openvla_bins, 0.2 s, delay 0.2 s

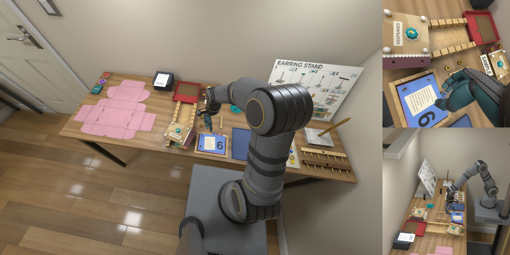R 94 4 722, 17 90 40, -20 -36 91, 27, tips 13 20 105, 17 59 105, 3 60 105. Base. Head 9 60. Camera 709, 0 -50 -86

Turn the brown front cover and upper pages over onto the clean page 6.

116 132 121 125 105 84 86 128 128 128 128 128 128 128 128 128 128 128 128 128 128
